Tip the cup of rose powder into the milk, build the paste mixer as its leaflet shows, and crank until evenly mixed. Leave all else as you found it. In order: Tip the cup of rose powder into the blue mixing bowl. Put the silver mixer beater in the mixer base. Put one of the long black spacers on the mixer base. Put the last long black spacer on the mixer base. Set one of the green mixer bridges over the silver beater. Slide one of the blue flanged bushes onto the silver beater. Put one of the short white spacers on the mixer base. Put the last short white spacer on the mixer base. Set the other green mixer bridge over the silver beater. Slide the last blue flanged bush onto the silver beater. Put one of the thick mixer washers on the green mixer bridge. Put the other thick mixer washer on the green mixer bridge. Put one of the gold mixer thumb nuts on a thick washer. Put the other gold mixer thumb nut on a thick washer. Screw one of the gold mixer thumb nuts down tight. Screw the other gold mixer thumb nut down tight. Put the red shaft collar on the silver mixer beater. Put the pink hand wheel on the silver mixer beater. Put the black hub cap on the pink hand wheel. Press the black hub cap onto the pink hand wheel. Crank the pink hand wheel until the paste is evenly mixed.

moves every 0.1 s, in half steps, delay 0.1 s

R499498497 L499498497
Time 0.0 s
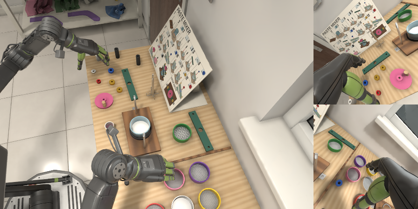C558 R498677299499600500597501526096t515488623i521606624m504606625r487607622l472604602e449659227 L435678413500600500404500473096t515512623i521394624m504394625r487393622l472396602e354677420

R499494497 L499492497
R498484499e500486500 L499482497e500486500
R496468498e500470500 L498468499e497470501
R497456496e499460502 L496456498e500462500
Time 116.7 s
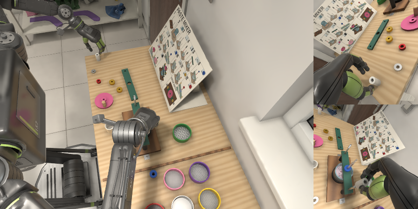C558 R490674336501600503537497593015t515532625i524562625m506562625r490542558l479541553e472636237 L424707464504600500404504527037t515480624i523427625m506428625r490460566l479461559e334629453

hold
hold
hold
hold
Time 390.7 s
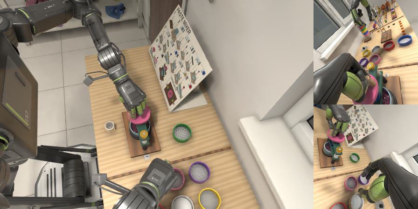C558 R501660289503600506550493586029t515524624i524568625m506569625r490540566l478539559e439616209 L480678353513597478436526573000t521456580i517452625m507457574r490460566l478462560e426632449

L503500573
L543500557e491466512
L568498533
L570496492
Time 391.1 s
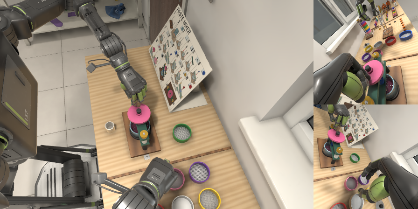C558 R501660290503600506551493586029t515524624i524568625m506569625r490540566l478539559e439616209 L486678367513597477437525573000t521456580i517452624m507457574r490460566l478462560e419626455

L559498458
L526498434
L490498427
L452496446
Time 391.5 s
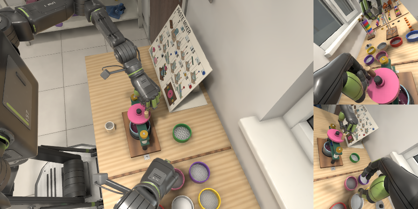C558 R502660289503600506551493586029t515524624i524568625m506569625r490540566l478539559e439616209 L494678356512597478437525573000t521456580i517453624m507457574r490460566l478462560e429627448

L433496472
L453496490
hold
hold
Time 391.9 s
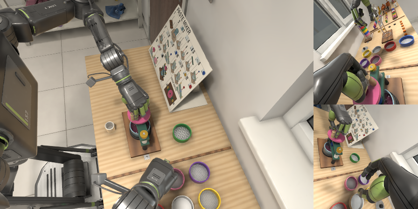C558 R501660290503600506550493586029t515524624i524568625m506569625r490540566l478539559e439616209 L484678350513597477436526573000t521456580i517452625m507457574r490460566l478462560e429631447

hold
hold
hold
L495498503
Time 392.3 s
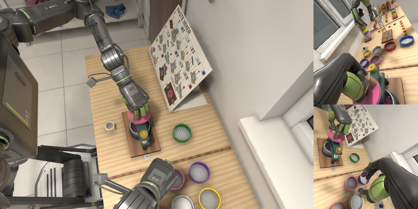C558 R502660289503600506551493586029t515524624i524568625m506569625r490540566l478539559e439616209 L485678350513597477437525573000t521456580i517452625m507457574r490460566l478462560e429631447

hold
hold
hold
hold
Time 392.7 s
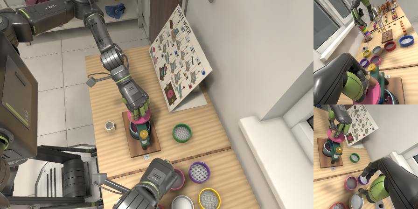C558 R502660289503600506551493586029t515524624i524568625m506569625r490540566l478539559e439616209 L484678350513597477437525573000t521456580i517452625m507457574r490460566l478462560e429631447

hold
hold
hold
hold
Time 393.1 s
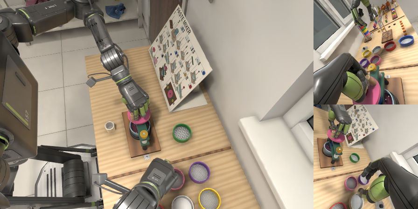C558 R502660289503600506551493586029t515524624i524568625m506569625r490540566l478539559e439616209 L484678350513597477437525573000t521456580i517452625m507457574r490460566l478462560e429631447

hold
hold
hold
hold
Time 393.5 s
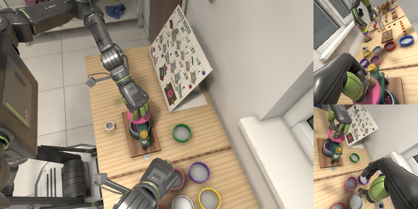C558 R502660289503600506551493586029t515524624i524568625m506569625r490540566l478539559e439616209 L484678350513597477437525573000t521456580i517452625m507457574r490460566l478462560e429631447

hold
hold
hold
L470498521
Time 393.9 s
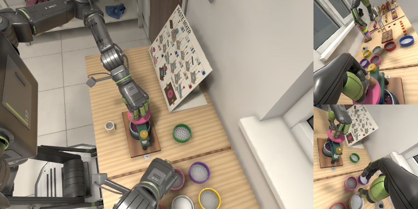C558 R502660289503600506551493586029t515524624i524568625m506569625r490540566l478539559e439616209 L484678350513597477437525573000t521456580i517452625m507457574r490460566l478462560e429631447

L448498546e450488540
L467498568
L501498573
L540498558
